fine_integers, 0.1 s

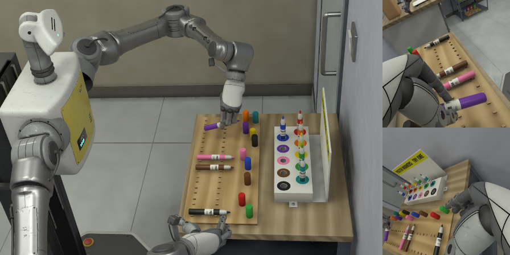R 521 -346 177, -27 91 -32, 93 16 -34, 104, tips 9 -10 133, 25 112 135, 6 113 135, -11 113 131. L 543 153 90, -22 2 -97, -2 100 3, 6, tips 16 -34 134, 17 -65 136, 7 -47 77, -10 -43 69. Base. Camera 708 -1314 1269, -14 77 -63, 99 10 -10
52104,-34598,17673,-14252,-13205,-6127,10370,875,-1002,13306,2486,11228,13490,649,11270,13533,-1136,11312,13133,54310,15301,9043,283,-29181,-375,562,1582,-3405,13432,1714,-6467,13584,709,-4708,7712,-1044,-4335,6866,0,0,0

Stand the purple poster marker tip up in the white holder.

52130,-34615,17653,-14260,-13207,-6126,10370,876,-993,13309,2491,11221,13493,654,11266,13535,-1140,11305,13136,56115,14398,10927,605,-30830,-429,0,1605,-3672,13374,1761,-6107,13487,704,-4700,7693,-1047,-4333,6925,-4,-5,1
